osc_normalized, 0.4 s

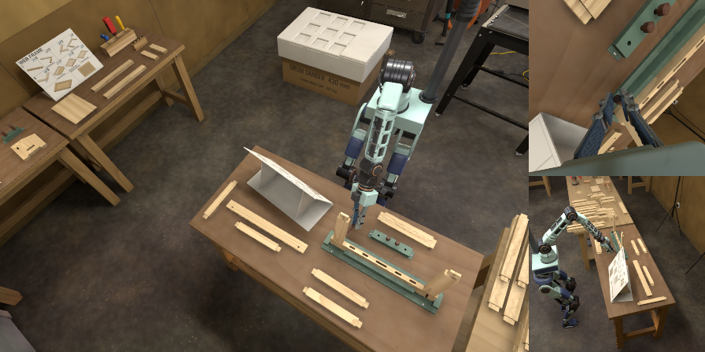R 627 88 86, 46 11 -88, 48 81 35, 17. Base. Camera 1247 165 1353, -42 -37 -83, -53 84 -11

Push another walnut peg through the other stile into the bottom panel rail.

[0.028, -0.084, -0.073, -0.415, -0.295, 0.348, 1.00, 0.000, 0.000, 0.000]
